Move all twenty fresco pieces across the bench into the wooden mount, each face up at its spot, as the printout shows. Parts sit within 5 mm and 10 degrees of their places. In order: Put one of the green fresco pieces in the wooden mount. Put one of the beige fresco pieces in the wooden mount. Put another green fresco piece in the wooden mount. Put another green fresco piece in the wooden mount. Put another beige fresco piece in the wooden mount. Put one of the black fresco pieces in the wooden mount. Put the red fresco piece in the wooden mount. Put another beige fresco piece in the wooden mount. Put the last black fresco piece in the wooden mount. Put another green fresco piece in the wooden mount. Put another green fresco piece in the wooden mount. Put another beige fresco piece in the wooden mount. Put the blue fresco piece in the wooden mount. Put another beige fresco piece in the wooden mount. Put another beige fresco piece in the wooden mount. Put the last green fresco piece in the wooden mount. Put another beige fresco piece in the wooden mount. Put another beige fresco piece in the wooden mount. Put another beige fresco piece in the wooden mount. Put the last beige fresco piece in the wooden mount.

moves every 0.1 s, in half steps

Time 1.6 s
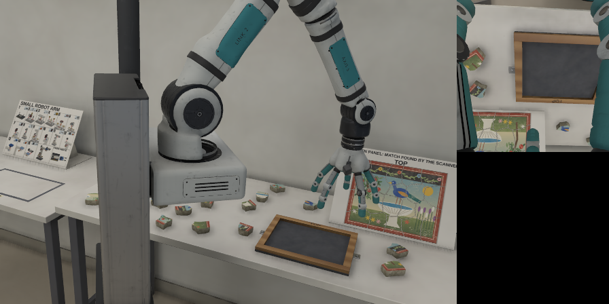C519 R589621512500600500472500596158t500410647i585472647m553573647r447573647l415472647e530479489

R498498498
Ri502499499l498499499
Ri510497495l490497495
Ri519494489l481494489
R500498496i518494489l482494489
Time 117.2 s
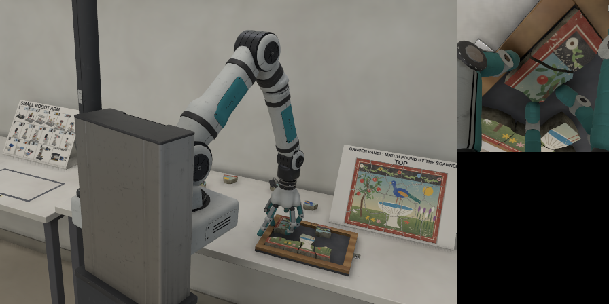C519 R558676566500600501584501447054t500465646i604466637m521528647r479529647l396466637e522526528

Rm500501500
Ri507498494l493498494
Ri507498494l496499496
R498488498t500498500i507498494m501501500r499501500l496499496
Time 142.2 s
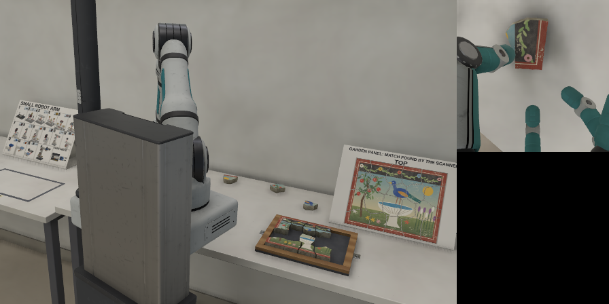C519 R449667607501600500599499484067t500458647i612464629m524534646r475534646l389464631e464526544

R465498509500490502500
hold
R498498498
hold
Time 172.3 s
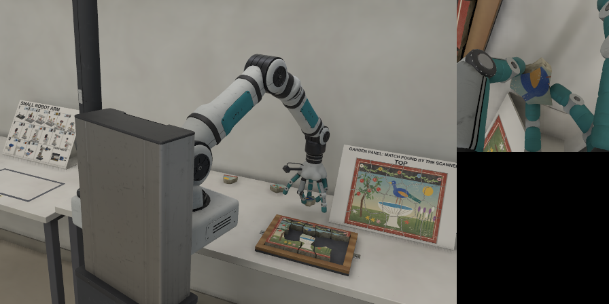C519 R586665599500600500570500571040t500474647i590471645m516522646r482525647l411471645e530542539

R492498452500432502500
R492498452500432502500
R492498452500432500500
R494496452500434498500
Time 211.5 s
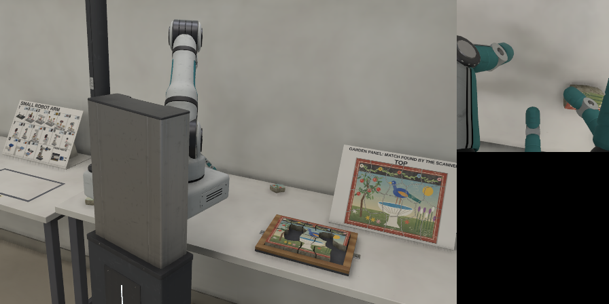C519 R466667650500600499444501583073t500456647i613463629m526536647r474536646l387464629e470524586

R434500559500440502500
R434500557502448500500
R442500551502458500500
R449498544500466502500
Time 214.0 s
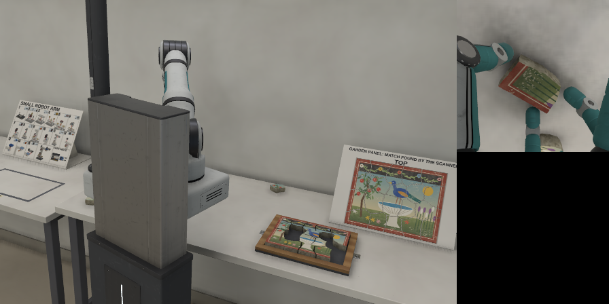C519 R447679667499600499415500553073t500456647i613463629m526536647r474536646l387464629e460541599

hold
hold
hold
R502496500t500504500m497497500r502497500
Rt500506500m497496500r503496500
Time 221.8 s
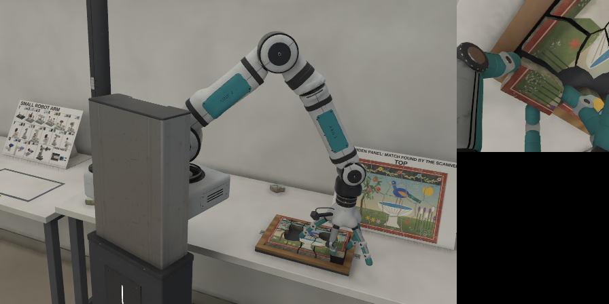C519 R596670526500600501560500580057t500467646i607465633m523532647r478529646l393465633e535526526

hold
R498500498502502500500
R498504496504504500500
R498506494504504498500
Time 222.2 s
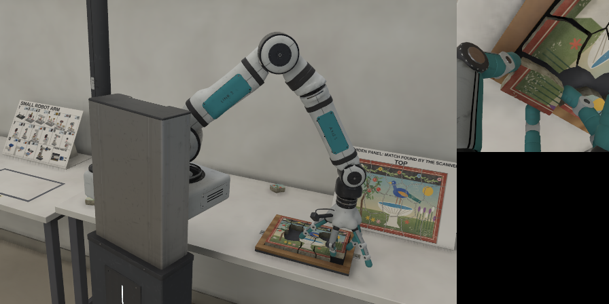C519 R596671526500600502561498579057t500467646i607465633m523532647r478529646l393465633e535526525

R498508498
R498508500
R498508500
R498508500
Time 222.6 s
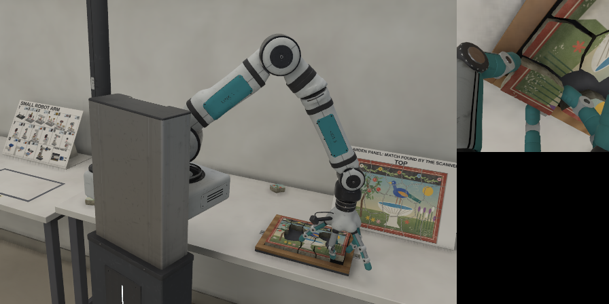C519 R596673526500600503562498579057t500467646i607465633m523532647r478529646l393465633e536527525

R498506500
R498506500
R498508500
R498506500
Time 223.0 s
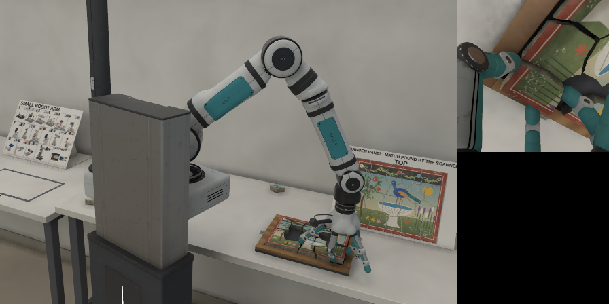C519 R596675526500600503562498579057t500467646i607465633m523532647r478529646l393465633e538529525

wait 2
Rt500506498i503499498m496495499r504496499l498499498
Rt500502499i501500499m499498499r501499499l499500499
R498498498t500499500i499500500m500501500r500501500l501500500
Rl501500501
Rt500499500i499500501m500501500r500501500
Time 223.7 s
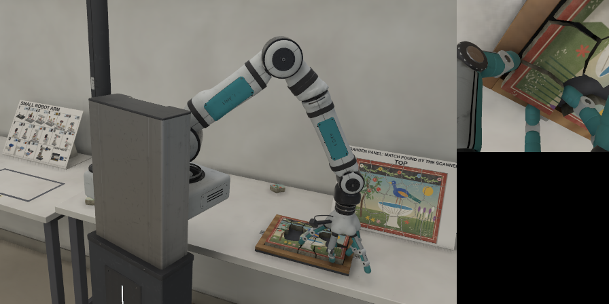C519 R596675526500600503562498579060t500465646i607465633m524533648r478530646l392465633e538529525

R498498500t500499500r499501500
Rt500498500m501502500r498502500
Rt500496500i501500499m501501500r499501500l499500499
Ri503499498m500499499l497499498
Rt500497500i504499498m499498499l496499497
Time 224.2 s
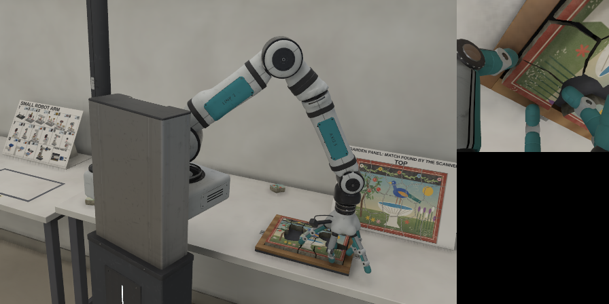C519 R596675526500600503562498579064t500462646i609464632m525534647r477532646l391464632e538529525

hold
Ri502500499m499499500l498500498
Rr500501500
hold
hold
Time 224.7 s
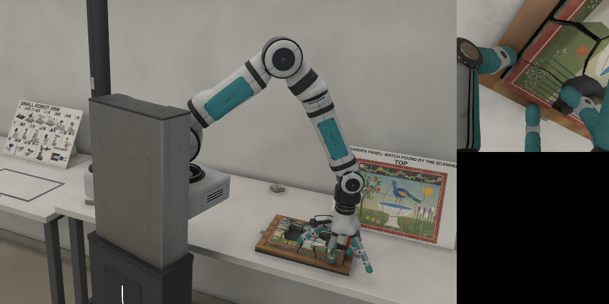C519 R596675526500600503562498579064t500460646i612464630m524533647r477532646l388464629e538529525

R496476500t500496500m502502500r498503500
R492456507t500493500m504505500r496505500
R474450526500496500500
R453458546500492502500
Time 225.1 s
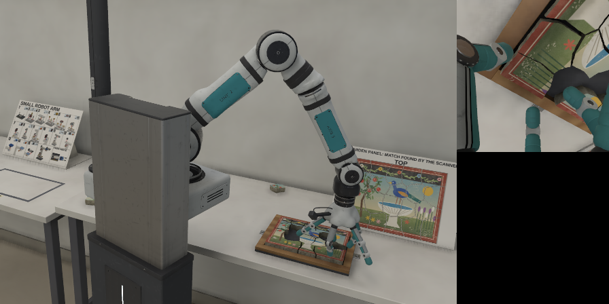C519 R594668528500600503561498579074t500454646i612464630m527536647r474536646l387464629e533524526

R437470563500486500500
R427480576500480500500
R422490580500472500500
R422496580500464500500
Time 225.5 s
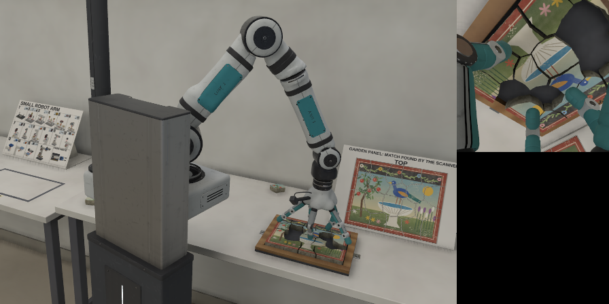C519 R579664544500600502548498588077t500453646i612464630m528538647r473537646l387464629e523516533

R422498580500456500500
R422500580502452500500
R424500580502448500500
R424500580500446500500
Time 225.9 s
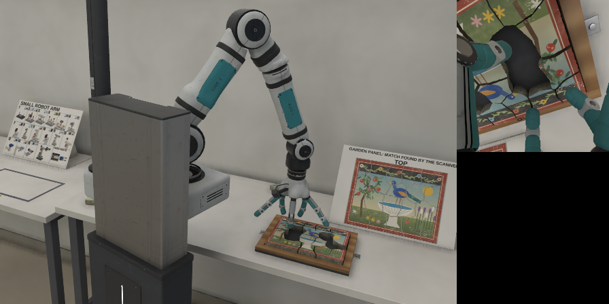C519 R562664561500600502515498599077t500453646i612464630m528538647r473537646l387464629e515513542

R422500580500444498500
R422500580502444500500
R424500580502444500500
R424502578502444500500
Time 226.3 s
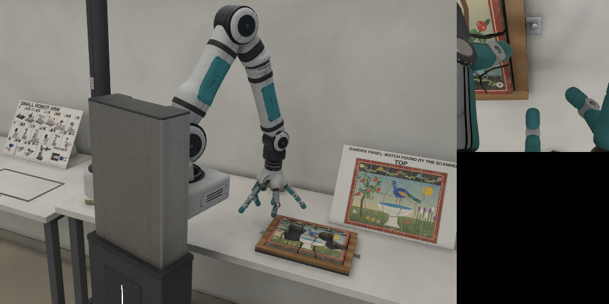C519 R545664579501600501472499596077t500453646i612464630m528538647r473537646l387464629e507511550

R424502580502444500500
R424500580500444500500
R424500580500444500500
R424500580502444502500
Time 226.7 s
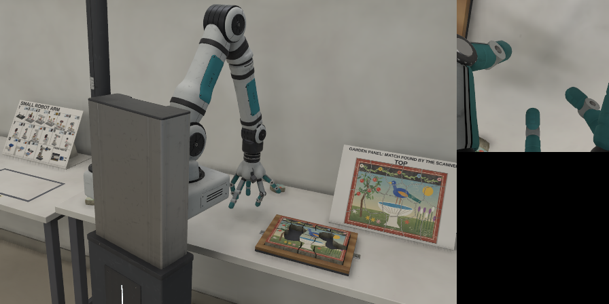C519 R528665596501600501435500576077t500453646i612464630m528538647r473537646l387464629e499511559

R424500580502444502500
R424500580502446500500
R424500580500446500500
R424500580500444502500
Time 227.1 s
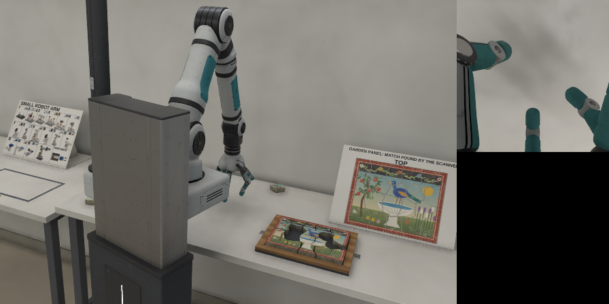C519 R511665614501600501410501543077t500453646i612464630m528538647r473537646l387464629e491513568

R424502580502444502500
R426500580502444502500
R426500580500444500500
R424500582500444500500
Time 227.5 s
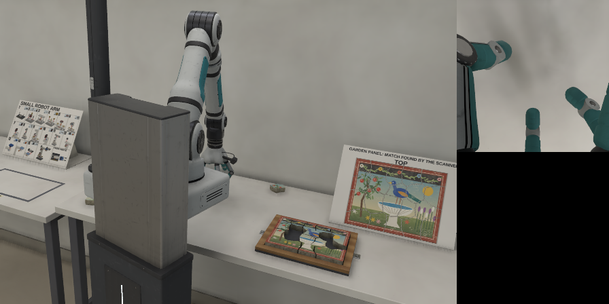C519 R494666631501600501400501502077t500453646i612464630m528538647r473537646l387464629e483517576

R424500580500446502500
R426500580502446502500
R426500580502444502500
R424500578500444500500
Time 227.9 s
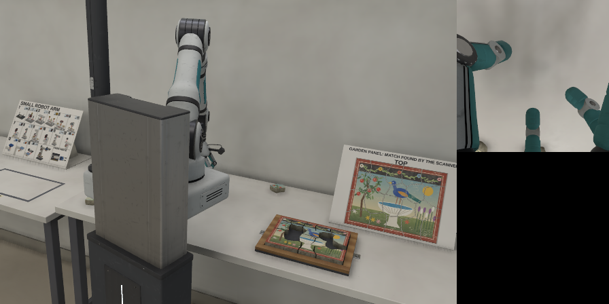C519 R477666649500600501408500460077t500453646i612464630m528538647r473537646l387464629e475524585

R424500578500446500500
R424500578500446502500
R426498578502444502500
R424498578502444502500
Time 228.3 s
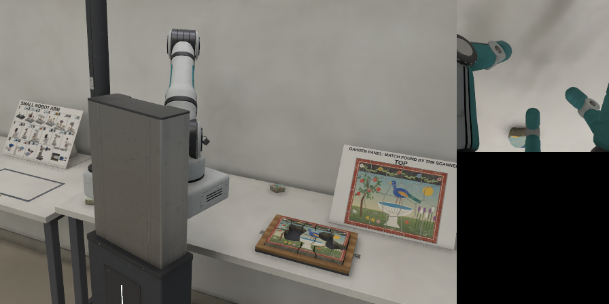C519 R460667667500600500433500426077t500453646i612464630m528538647r473537646l387464629e467533594

R424500578500448500500
R424500578500450500500
R426500578502456502500
R425498576502462502500
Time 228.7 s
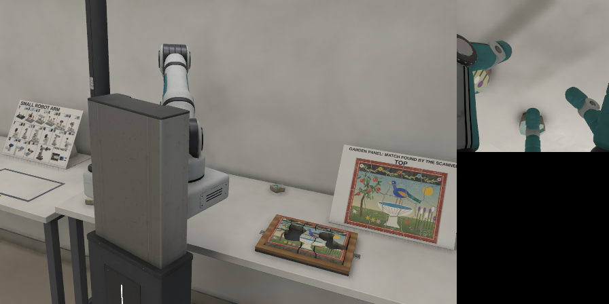C519 R443667684500600499465500406077t500453646i612464630m528538647r473537646l387464629e459546602

R431500571502470500500
R439500563502476500500
R453498548502484502500
R468496530502492502500
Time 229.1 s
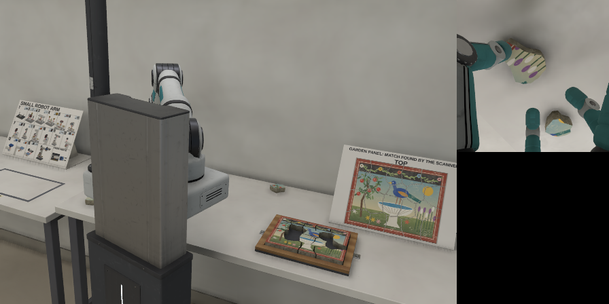C519 R430667698500600499483500401077t500453646i612464630m528538647r473537646l387464629e453562608

R485498513
R496498502
hold
hold
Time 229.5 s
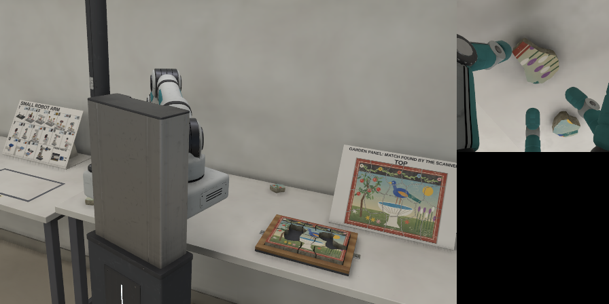C519 R428667700500600500484500401077t500453646i612464630m528538647r473537646l387464629e452566608

R500498498500498500500
hold
R502504498500502500500
R504518496500506500500
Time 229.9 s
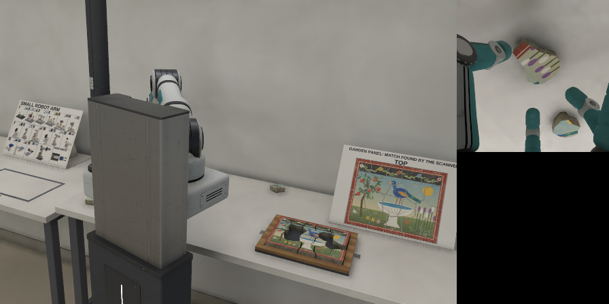C519 R428668701500600500484500401077t500453646i612464630m528538647r473537646l387464629e452566609

R506532496500508500500
R504544498
R502542498502504500500
R500532496
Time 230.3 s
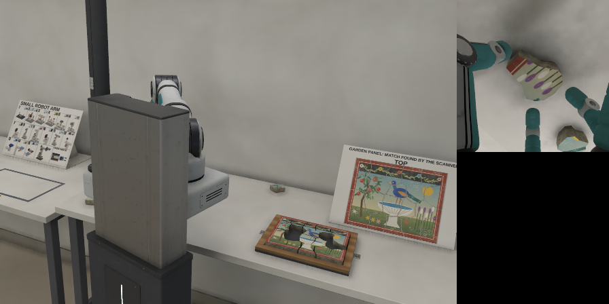C519 R429677701500600500480500402077t500453646i612464630m528538647r473537646l387464629e452572610

R500516496
R502506496
hold
hold
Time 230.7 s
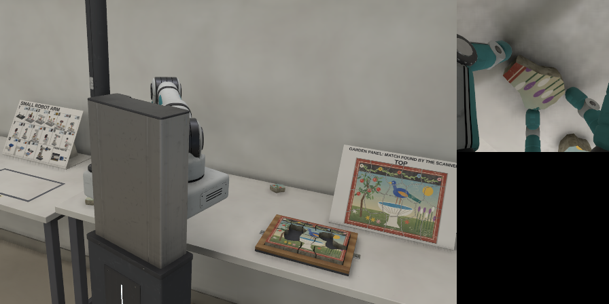C519 R429679700500600500480500402077t500453646i612464630m528538647r473537646l387464629e452573610

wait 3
R502496496
R502496494
hold
hold
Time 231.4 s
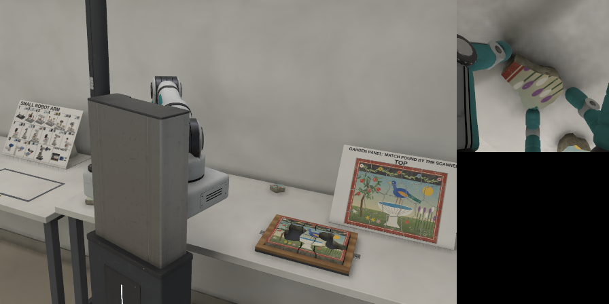C519 R429679700500600500480500402077t500453646i612464630m528538647r473537646l387464629e452572610

hold
Rt500503500m497497499r502498500
Rt500505500m496496499r503496500
Rm497496500
Rt500505500m497496500r503496500
Rt500504500m498497500r503496500
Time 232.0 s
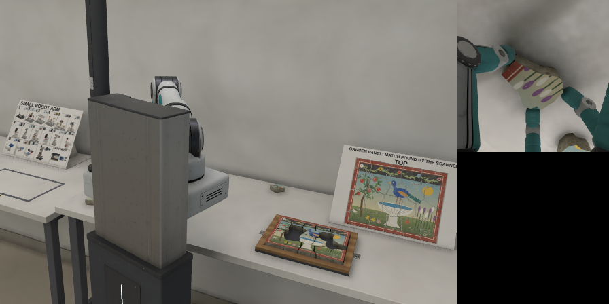C519 R429679700500600500480500402067t500458646i612464630m524533646r476534646l387464629e452572610

Rt500505500m497496500
Rt500501500m500499500r500499500
Rt500504499i499500501m498497499r502498499l501500501
Rt500507497i496501503m496495498r504495498l503501503
Rt500509497i494502505m495494498r505494498l506501505
R502486498i494502505l506502505
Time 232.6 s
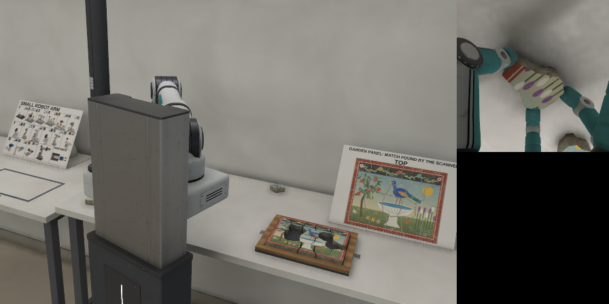C519 R429679700500600500480500402063t500461646i609465633m523532646r477532646l390465631e452573610

R502464498t500509498i494502505m495493498r505493498l506502505
R507446489i494502505l506502505
R520442476i494502504l506502504
R541452459500502500500i494502504l506502504
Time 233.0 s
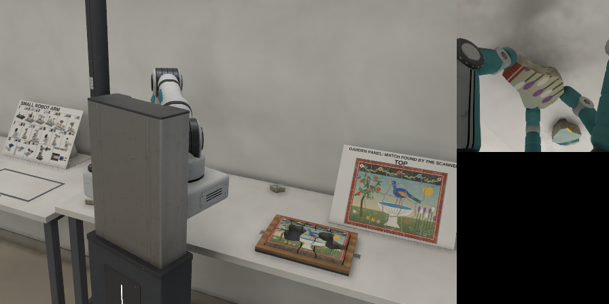C519 R431670698500600500480500402062t500461647i602467638m523532646r477532646l397467637e453563608

R562466439498506500500i494502504l507502504
R575478426498512500500i493502504l507502504
R578486422500516500500l507502504
R580492422500518500500i496501502l506502503
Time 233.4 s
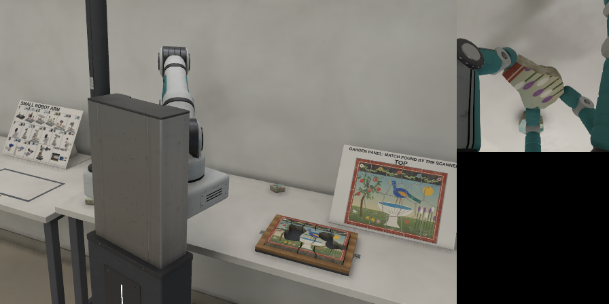C519 R446665684500600500472500404062t500461647i594469643m523532646r477532646l405469642e460544601

R580494422498522500500i496501502l505502503
R578496422498526500500
R578498422500528498500
R580498420500530498500i498501501l502500501
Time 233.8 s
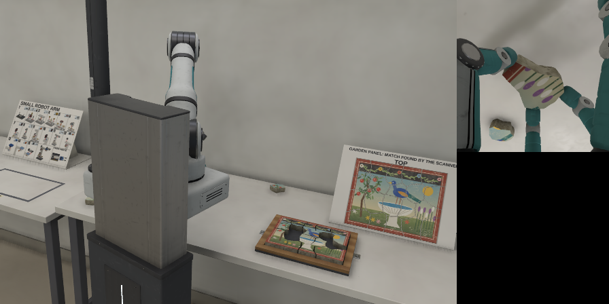C519 R463665667500600501455500411062t500461647i591470644m523532646r477532646l410471645e469532593

R580496420498530500500
R578496422498530500500
R578498422500530498500
R580498422500530498500
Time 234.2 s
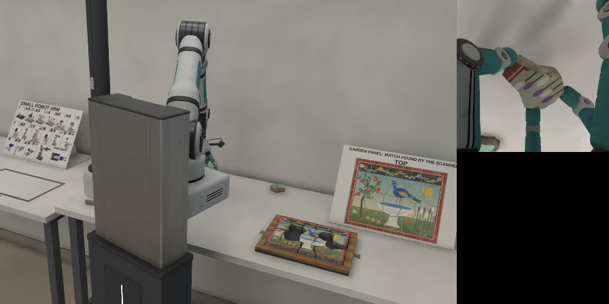C519 R481665651500600501435500424062t500461647i590471645m523532646r477532646l411471645e477524585

R580498422498530500500
R578498422498530500500
R578498422500528498500
R578496422500530498500
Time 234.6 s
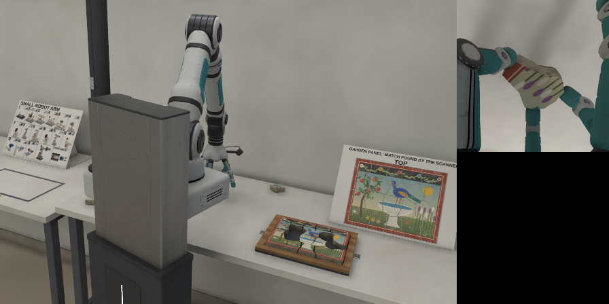C519 R498665634500600500420500440062t500461647i590471645m523532646r477532646l411471645e485518577

R580498422500530500500
R580498422498530500500
R580498422498530498500
R578498422500530498500
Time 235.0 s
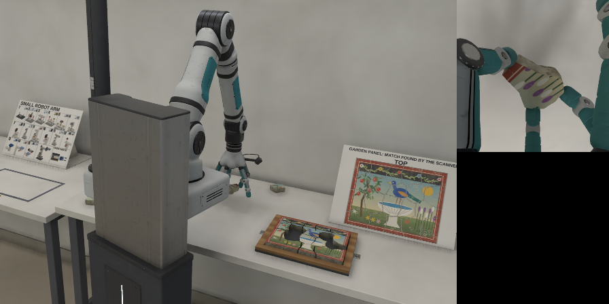C519 R516665618499600500408500460062t500461647i590471645m523532646r477532646l411471645e494515570

R578498422500530498500
R578498422498530498500
R580498422498528498500
R580498422500528500500
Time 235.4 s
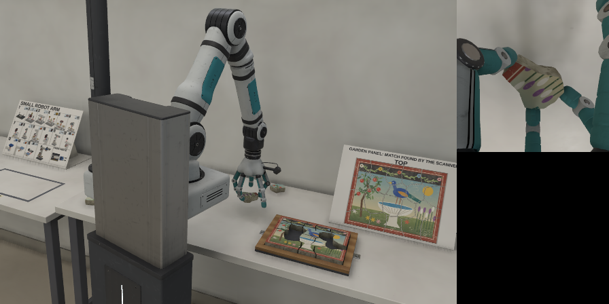C519 R533665601500600500402500482062t500461647i590471645m523532646r477532646l411471645e502514562

R580498422500530500500
R580498422498530498500
R580498424498530498500
R580496424500530498500
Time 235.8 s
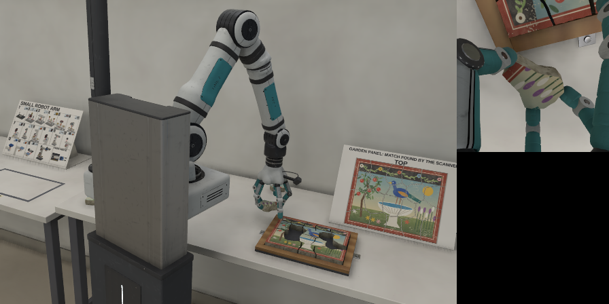C519 R551665584499600500400499505062t500461647i590471645m523532646r477532646l411471645e511514554

R580498422500530498500
R580498422498530498500
R580498424498530498500
R580498424498530498500
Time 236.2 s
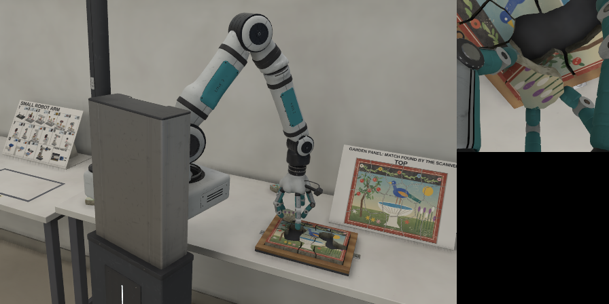C519 R568665568500600500404500527062t500461647i590471645m523532646r477532646l411471645e519516546

R580498422498528500500
R580500422500526500500
R580502424500522498500
R577504428498518498500
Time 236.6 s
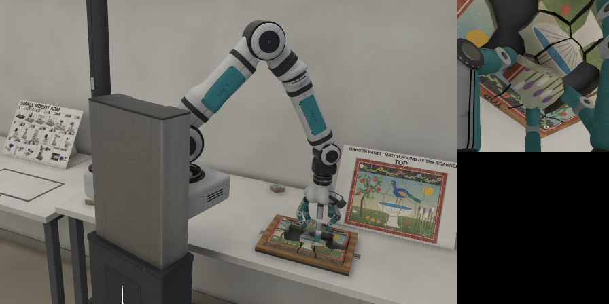C519 R586666551500600500411500546062t500461647i590471645m523532646r477532646l411471645e528520538

R567506433498516498500
R552512446500512498500
R533518465500506498500
R517514483
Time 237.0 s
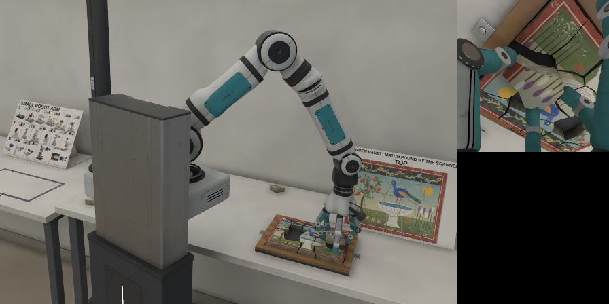C519 R598669540500600500415500553062t500461647i590471645m523532646r477532646l411471645e535526533

R506504496
hold
R496498500500502500500
hold
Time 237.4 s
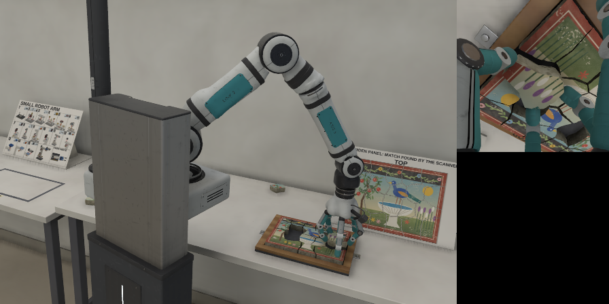C519 R599670539500600500416500554062t500461647i590471645m523532646r477532646l411471645e536527532

hold
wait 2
R496498502
hold
hold
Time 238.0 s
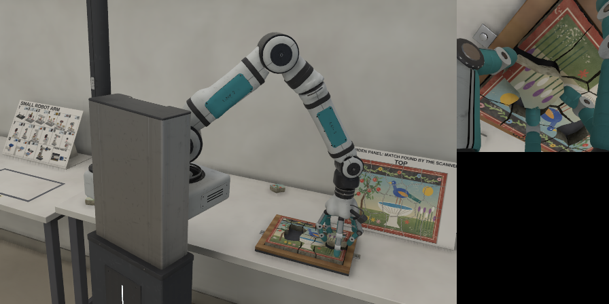C519 R599670540500600500416500554062t500461647i590471645m523532646r477532646l411471645e536527533

hold
R498500498
R498504500
R498506500498500498500
R498506500
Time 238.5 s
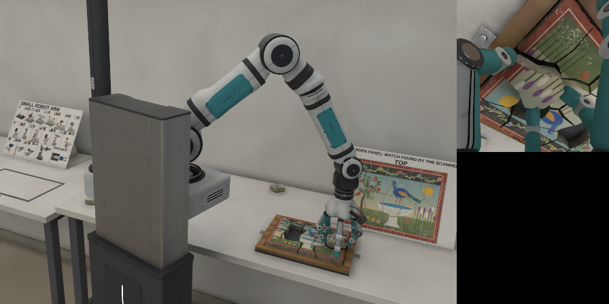C519 R599671540501600499416501554062t500461647i590471645m523532646r477532646l411471645e536527533

R498506500500500500500
R498504498
R498504498
R498506498
